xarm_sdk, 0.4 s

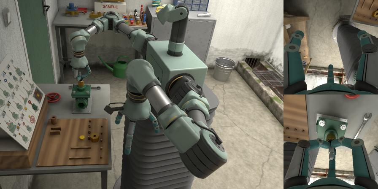R 397 -372 183, 0 0 -100, -50 -86 0, 8, tips 0 -10 131, 12 2 130, -8 11 130. L 277 299 366, 0 0 -100, 50 -87 0, 142, tips 0 82 147, 71 -41 147, -71 -41 147. Base. Camera 487 890 967, -29 -77 -57, -95 29 9
right.set_servo_cartesian([397.5, -372.3, 182.6, -179.9, -0.3, -30.2])
right.set_gripper_position(48)
right.move_thumb(0.0, -9.9, 130.5)
right.move_index(12.2, 2.4, 130.3)
right.move_middle(-8.4, 10.8, 130.2)
left.set_servo_cartesian([277.5, 298.6, 365.9, 180.0, 0.0, 29.7])
left.set_gripper_position(850)
left.move_thumb(0.0, 82.0, 146.6)
left.move_index(71.1, -41.0, 146.5)
left.move_middle(-71.1, -41.0, 146.5)
base.move(0.0, 0.0, 0.0)

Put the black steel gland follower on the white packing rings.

right.set_servo_cartesian([397.8, -373.1, 182.5, -180.1, -0.2, -30.0])
right.set_gripper_position(37)
right.move_thumb(0.0, 6.7, 117.1)
right.move_index(-13.4, -8.0, 108.2)
right.move_middle(9.9, -6.0, 109.8)
left.set_servo_cartesian([278.3, 297.9, 365.9, 180.0, 0.0, 29.7])
